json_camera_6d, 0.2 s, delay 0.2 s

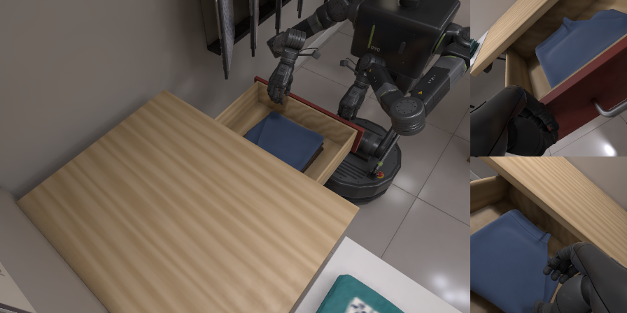R 197 -239 1282, 12 62 78, -56 69 -46, 39, tips 14 20 124, 21 74 125, 4 74 125, -12 75 122, -27 76 109. L 447 -172 1318, 4 61 79, 64 -62 45, 0, tips 15 -41 124, 22 -51 125, 4 -47 124, -13 -51 121, -28 -53 110. Base. Camera 1110, -6 -58 -81
{"right": {"position": [0.197, -0.239, 1.282], "rotation": [0.822, 0.380, -0.425, -0.558, 0.690, -0.462], "gripper": 0.039, "thumb": [0.014, 0.020, 0.124], "index": [0.021, 0.074, 0.125], "middle": [0.004, 0.074, 0.125], "ring": [-0.012, 0.075, 0.122], "little": [-0.027, 0.076, 0.109]}, "left": {"position": [0.447, -0.172, 1.318], "rotation": [-0.764, -0.493, 0.415, 0.644, -0.622, 0.446], "gripper": 0.000, "thumb": [0.015, -0.041, 0.124], "index": [0.022, -0.051, 0.125], "middle": [0.004, -0.047, 0.124], "ring": [-0.013, -0.051, 0.121], "little": [-0.028, -0.053, 0.110]}, "base": [0.000, 0.000, 0.000]}

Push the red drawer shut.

{"right": {"position": [0.196, -0.239, 1.282], "rotation": [0.821, 0.380, -0.425, -0.558, 0.690, -0.461], "gripper": 0.039, "thumb": [0.015, 0.021, 0.124], "index": [0.021, 0.074, 0.125], "middle": [0.004, 0.073, 0.125], "ring": [-0.012, 0.074, 0.122], "little": [-0.027, 0.076, 0.109]}, "left": {"position": [0.418, -0.142, 1.304], "rotation": [-0.765, -0.493, 0.415, 0.644, -0.566, 0.515], "gripper": 0.000, "thumb": [0.016, -0.044, 0.123], "index": [0.021, -0.049, 0.124], "middle": [0.004, -0.050, 0.125], "ring": [-0.013, -0.051, 0.121], "little": [-0.028, -0.053, 0.110]}, "base": [0.000, 0.000, 0.000]}
